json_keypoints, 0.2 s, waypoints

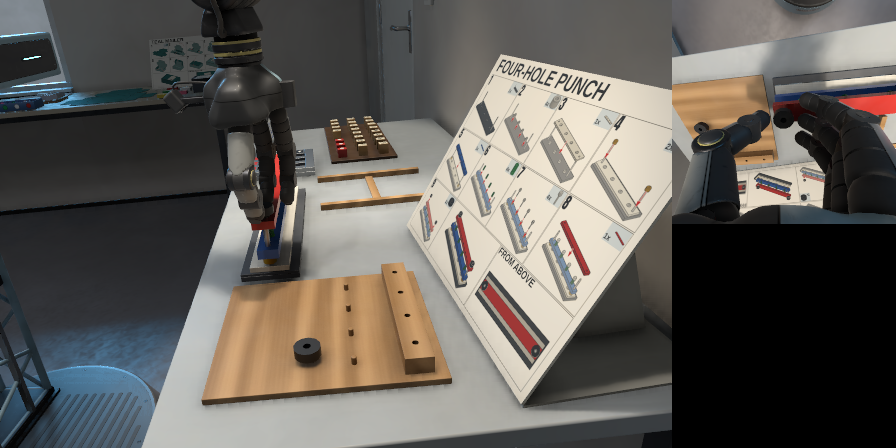R 621 -153 121, 1 0 -100, 8 100 0, 37, tips 0 -31 176, 30 28 178, 0 29 178, -30 28 178. Base. Camera 768 -801 360, -7 91 -40, 100 4 -8
{"arm": {"points": [620.6, -152.6, 240.7, 618.9, -181.3, 120.8, 623.7, -124.4, 120.7], "thumb": [0.0, -31.2, 175.8], "index": [30.3, 28.4, 177.9], "middle": [0.0, 29.3, 177.7], "ring": [-30.3, 28.3, 177.7]}, "base": [0.0, 0.0, 0.000]}

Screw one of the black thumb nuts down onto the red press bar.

{"arm": {"points": [620.8, -153.1, 238.2, 635.6, -177.6, 118.3, 607.3, -128.7, 118.1], "thumb": [0.0, -31.1, 175.7], "index": [30.3, 28.7, 178.0], "middle": [0.0, 29.7, 178.5], "ring": [-30.3, 28.6, 177.8]}, "base": [0.1, 0.0, 0.000]}
